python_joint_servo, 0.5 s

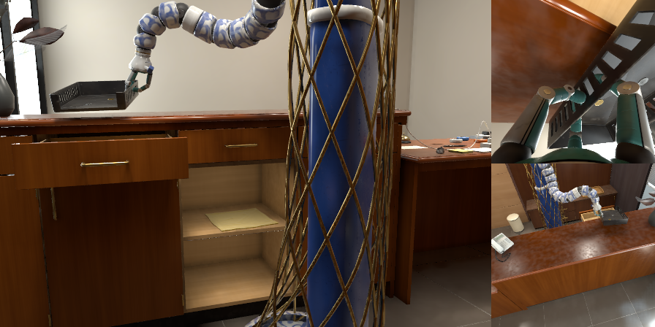R joints -21 6 23 26 41 -35 -8, 753 -146 1037, 28 -2 -96, 78 59 22, 43, tips 0 12 126, 28 25 147, -29 26 147. Torso joints 859. Camera -393 1058 1012, 47 -87 -16, -88 -48 -1
arm.servo_j([-0.360, 0.108, 0.399, 0.453, 0.708, -0.607, -0.132])
arm.gripper.move(0.043)
arm.move_thumb(0.000, 0.012, 0.126)
arm.move_index(0.028, 0.025, 0.147)
arm.move_middle(-0.029, 0.026, 0.147)
torso.move(0.859)

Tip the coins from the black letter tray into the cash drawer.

arm.servo_j([-0.441, 0.043, 0.447, 0.528, 0.556, -0.604, 0.021])
arm.gripper.move(0.042)
arm.move_thumb(0.000, 0.023, 0.115)
arm.move_index(0.028, 0.015, 0.146)
arm.move_middle(-0.029, 0.016, 0.147)
